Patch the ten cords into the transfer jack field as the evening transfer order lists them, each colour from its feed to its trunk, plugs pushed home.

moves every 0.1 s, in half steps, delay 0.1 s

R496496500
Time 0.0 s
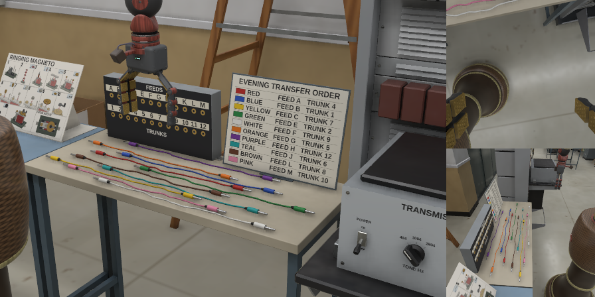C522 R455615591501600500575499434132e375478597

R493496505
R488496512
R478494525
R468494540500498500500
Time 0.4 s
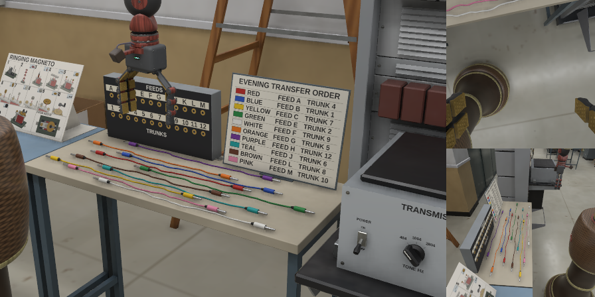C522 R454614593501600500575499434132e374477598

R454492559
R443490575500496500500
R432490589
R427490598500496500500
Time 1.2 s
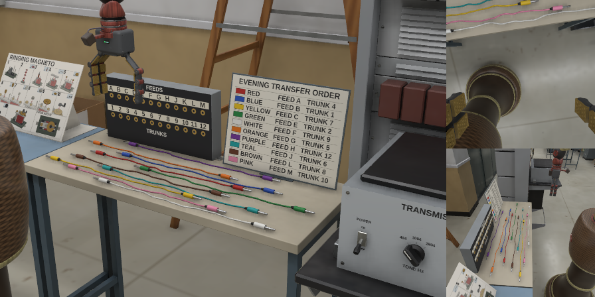C522 R430612627502600499578498437132e357471608

R418488602502496504500
R416488598502496504500
R412490593503496503500
R407490587503496503500
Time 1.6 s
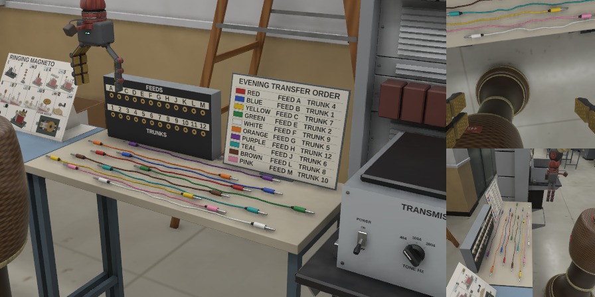C522 R414610648501600498579498439132e348470612

R401490583503496503500
R399490579503496503500
R399490577503496503500
R399490577503496503500
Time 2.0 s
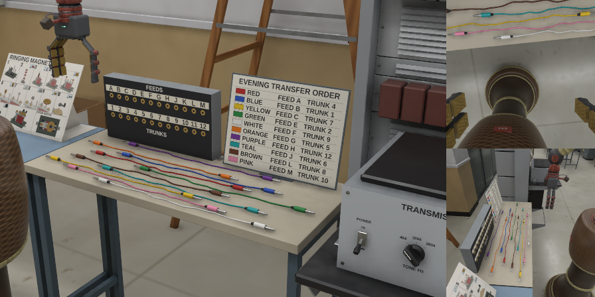C522 R394609665501600498581498441132e340469613

R399490577502496504500
R399490577502496504500
R404490575502496504500
R410490568503496503500
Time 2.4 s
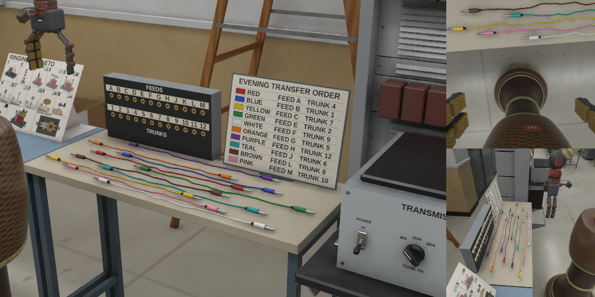C522 R374607682502600498582497443132e335468615

R423492558504496505500
R435492546
R454494534502498504500
R470494522
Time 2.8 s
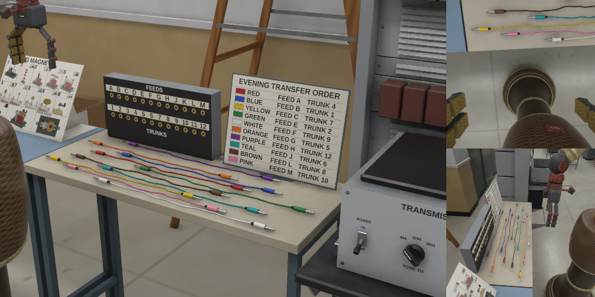C522 R359606694501600499584499445132e333469619

R485496511
hold
hold
hold
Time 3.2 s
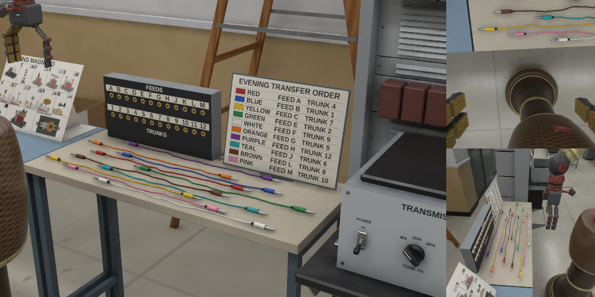C522 R356606696500600499584499446132e333469621

hold
hold
R500494496
hold
hold
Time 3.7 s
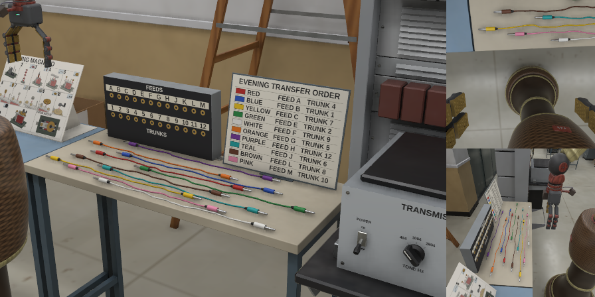C522 R356606696500600499584499446132e333469620

hold
hold
B502497500
B509487500
B518474500
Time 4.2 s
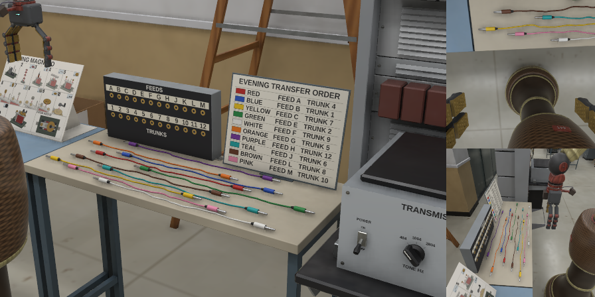C522 R356606696500600499584499446132e333469620

R511498495501500502500 B526462500
B530455500
B531453500
B528458500
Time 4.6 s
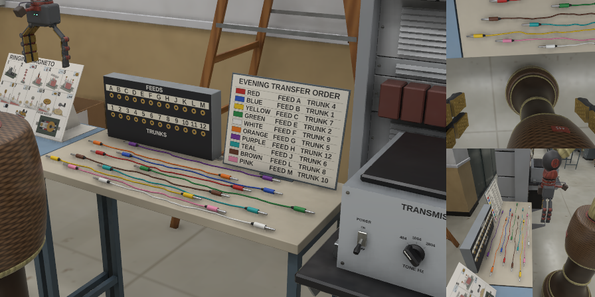C522 R373606694500600499584500446132e350469618

B522467500
B513480500
hold
R488496499
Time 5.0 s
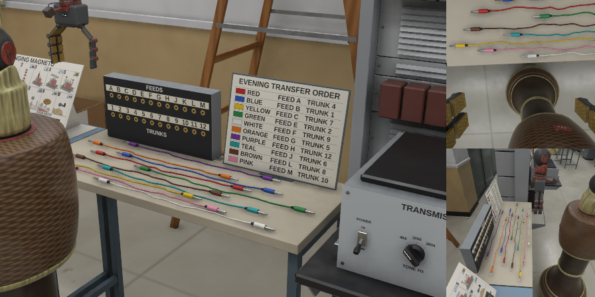C522 R391606691499600499584500446132e365469615

hold
hold
hold
hold
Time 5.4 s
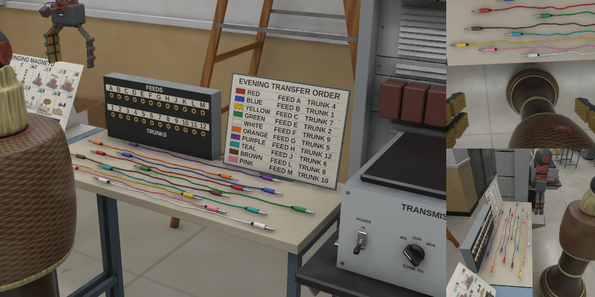C522 R388606692500600499584499446132e366469616

hold
hold
hold
hold
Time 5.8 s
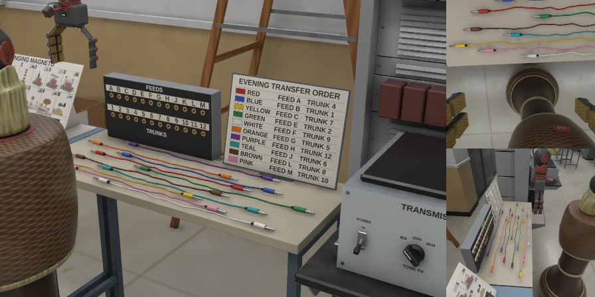C522 R390606691500600499584500446132e366469616

R504508509500494500460
R511522526501488497460
R517544549500474496460
R522560569502460495500
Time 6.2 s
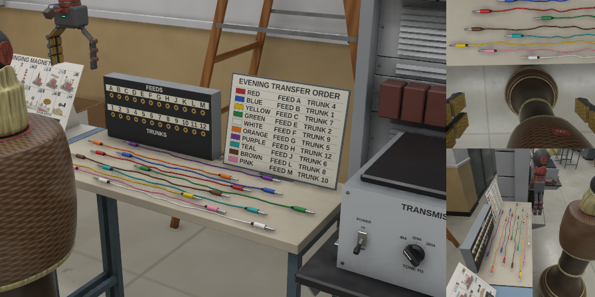C522 R390608694501600499586499449132e367470619

R523570582503450492500
R524574584505446491460
R523574582508442492460
R525572581509442492460
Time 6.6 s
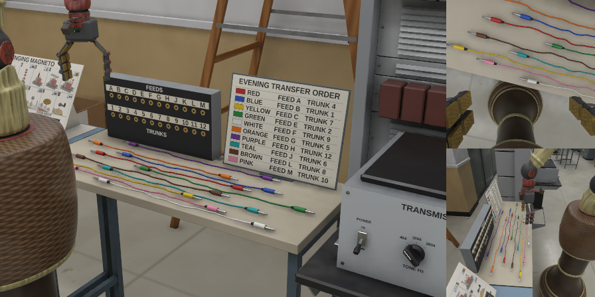C522 R395622710505600500598495479118e372478640

R527572582509442492460
R525572583510442493460
R526574585510440493460
R527574586511440495460
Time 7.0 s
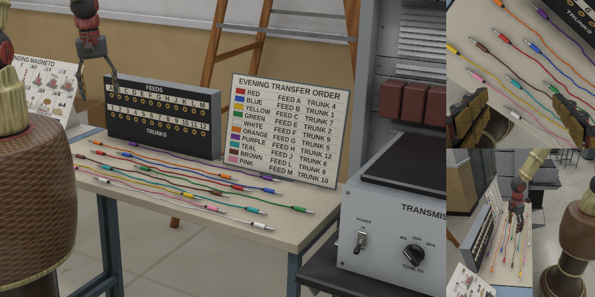C522 R400638728508599507598490519081e376489657

R529574586511442495460
R528572584514442496460
R528572584514442496500
R528570584513442499500
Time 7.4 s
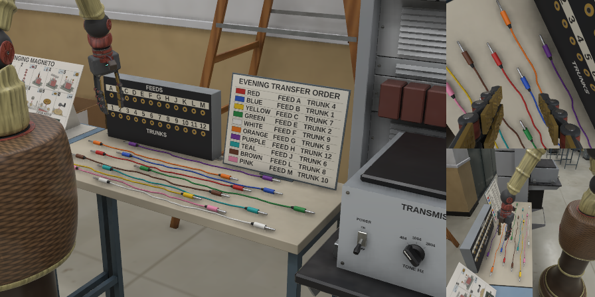C522 R406654746507599515582486556044e382503672

R528568584513448499500
R526564578511456500500
R519550559508470499500
R513530540506482499500
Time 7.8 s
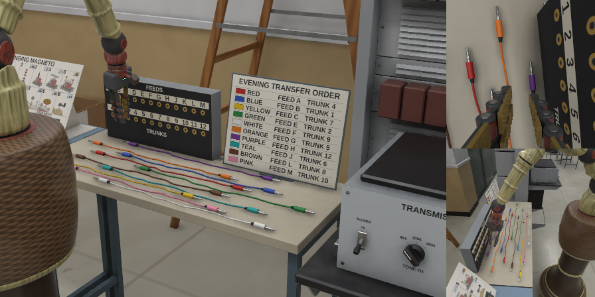C522 R412669763501597523556481580023e389520683

R505510517
hold
hold
R501496497
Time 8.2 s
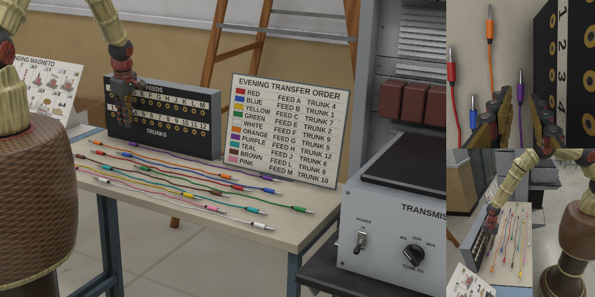C522 R413673768499597525550479584023e391526686

hold
R504502498500500500497
R505512498499502498500
R510528498497504497500
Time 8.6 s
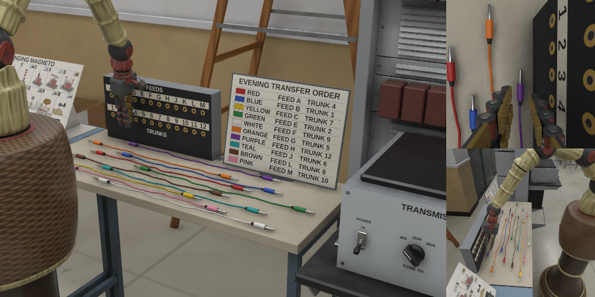C522 R414674768499597525550479584023e391526686

R517546499494508496500
R520558500494508496500
R520564500494508496500
R514556502497506497500
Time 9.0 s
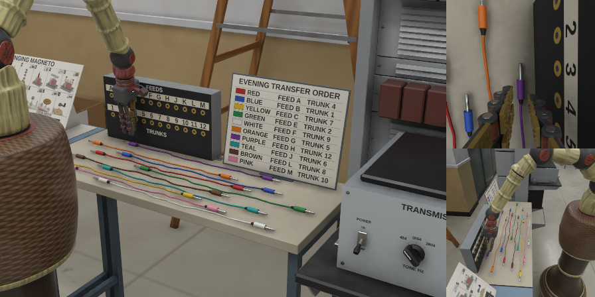C522 R417683769502598521553481583020e392534690

R508544503
R503530501501502497500
R502516499
R501506497
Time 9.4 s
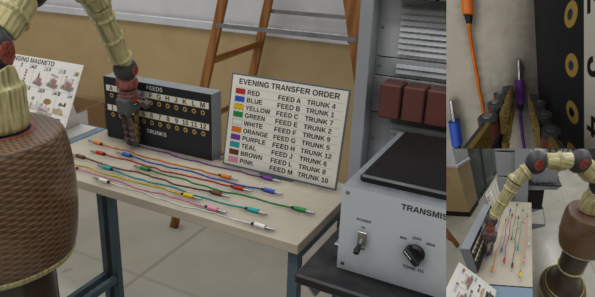C522 R419693770504598519555482581020e394543694

hold
hold
R499496498
hold
R499496498500500500481
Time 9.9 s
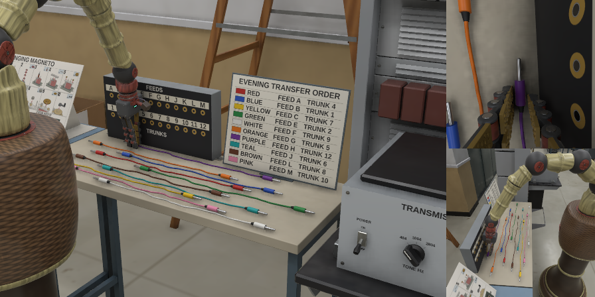C522 R419695770505598519555482581020e394545694

hold
R499498498
hold
hold
R498498496
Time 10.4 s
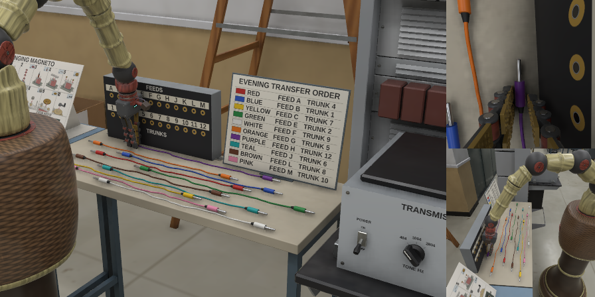C522 R419695770505598519555482581016e393545694

hold
hold
hold
R498492496
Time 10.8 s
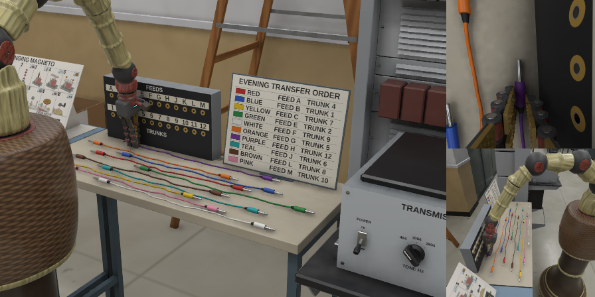C522 R419695770505598519555482581013e393545694

R499484494
R507468486500506500500
R515456474499516503500
R529454457497530503500
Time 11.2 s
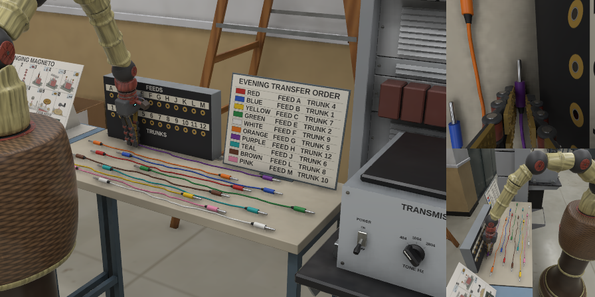C522 R419693769505598519556482581013e393542693

R542462447495542504500
R551468443495552504500
R556472443495556504500
R558472444495556504500
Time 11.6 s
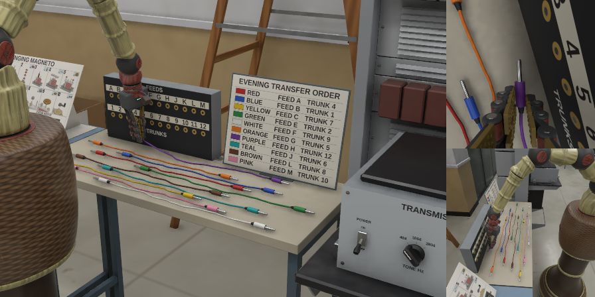C522 R426685759506599516577485563013e397534688

R561472445495556504500
R559470446496556506500
R559470446498556505500
R561472445498556505500
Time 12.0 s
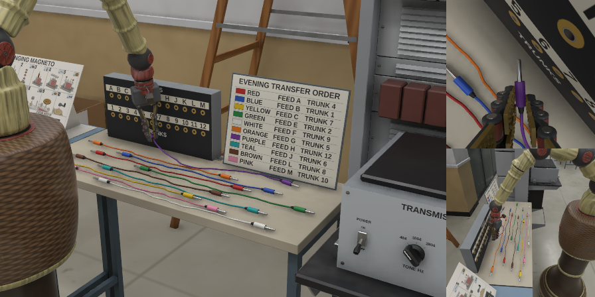C522 R438680749508599511595490528013e403529683

R561472445498556505500
R562470447499556507500
R561472445501556506500
R563472444502554505500
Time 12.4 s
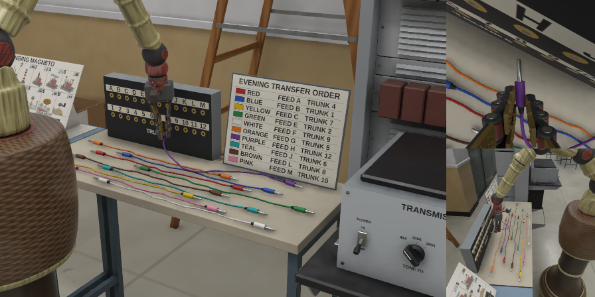C522 R451675738506600507599494489013e410524676

R563472444502552504500
R566472447500546504500
R566478451500536504500
R556494469501520502500
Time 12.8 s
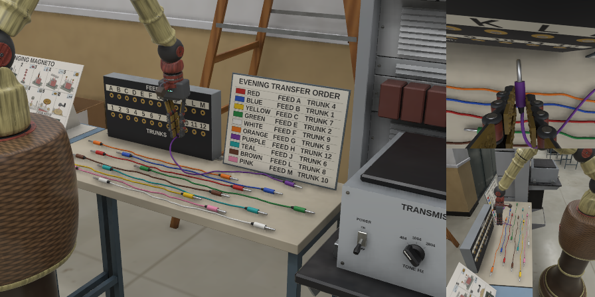C522 R463670727505600506589498454013e417521669

R538510488500508500500
R521516502
R510514507
hold
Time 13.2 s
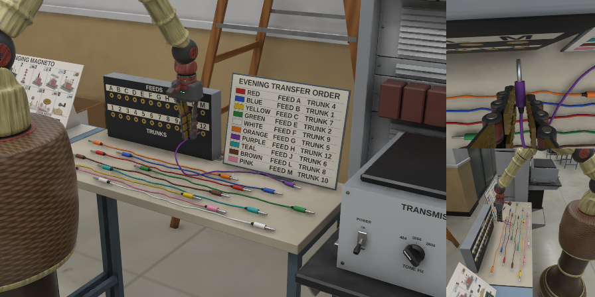C522 R472671723504600506584500446013e422523667

R500498500
hold
hold
R501498497
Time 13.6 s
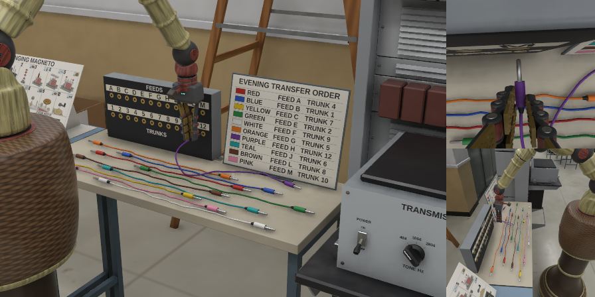C522 R473672724505600506584499446013e423524667

R502500499
R505500502
R508500508
R511498515500502500500
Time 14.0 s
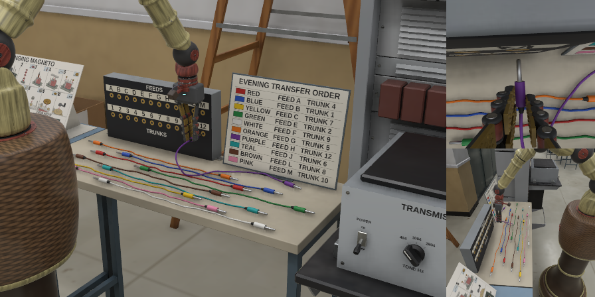C522 R473673724505600506584499446013e423525668

R513496519
R513496519
R511498515
R508496509
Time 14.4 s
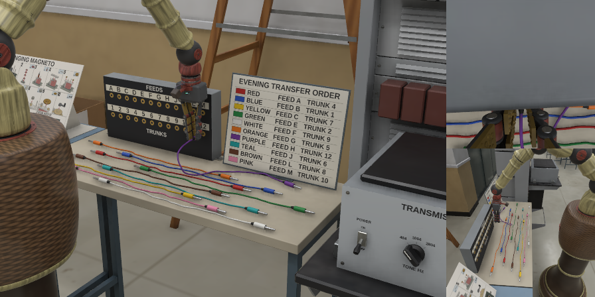C522 R476673728504600505584499445013e424528669

hold
hold
R504494500502500499500
hold
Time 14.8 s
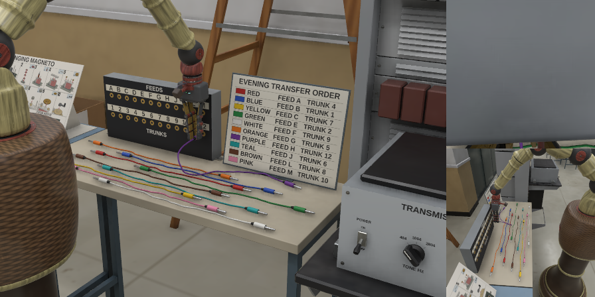C522 R476673729504600505584499445013e424529670

hold
R503496501502500499510
R502496499502500499509
hold
hold
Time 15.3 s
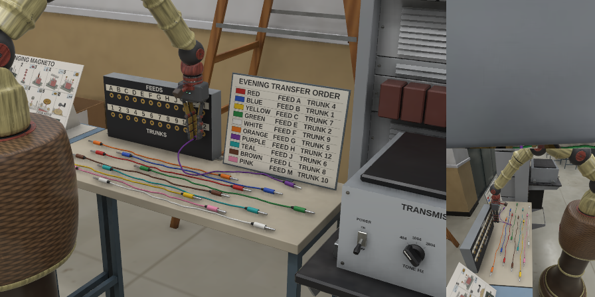C522 R476673729503600505584500446013e425529670

R502496499
hold
R498496495505500496500
R497500493510500493500
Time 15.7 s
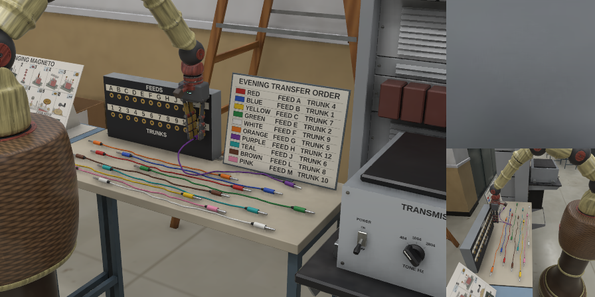C522 R477673730504600506584500445022e424529670

R496504491514500492500
R496504491516500491500
R497504493514498492500
R499500494
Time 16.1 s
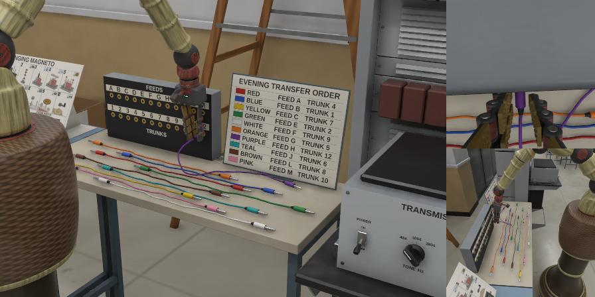C522 R476674729509599514584500446022e423526668

R500498496
hold
hold
R498496496500500500478
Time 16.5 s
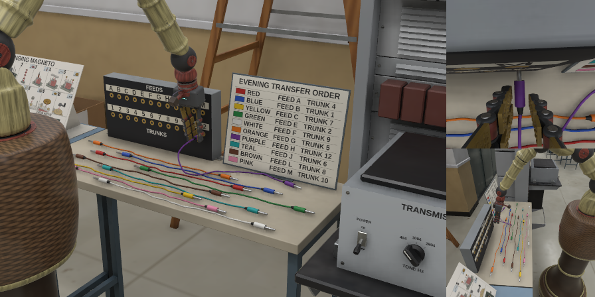C522 R476675728511598517584500446022e423526667

hold
hold
hold
hold
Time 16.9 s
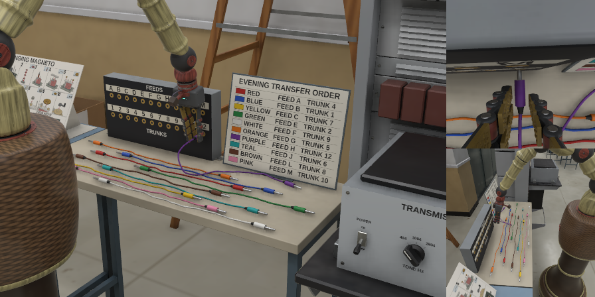C522 R476675728511598517584500446022e423526667

hold
hold
hold
hold
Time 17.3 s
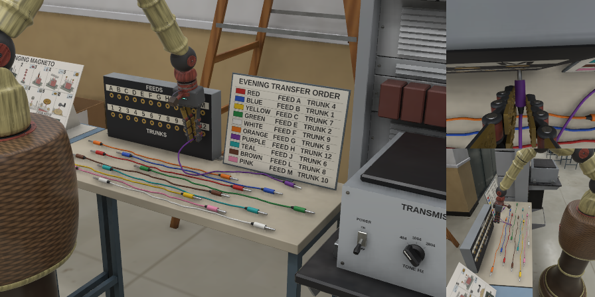C522 R476675728511598517584500446013e423526667

R501496497
hold
R502496499
R503496503
R508494508
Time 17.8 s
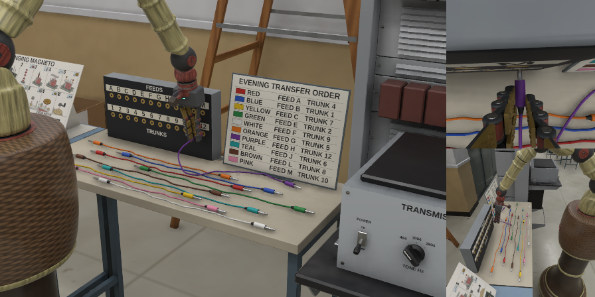C522 R476675728511598517584500446012e423526667

R513492514
R517490523
R522490530505502496500
R523490532
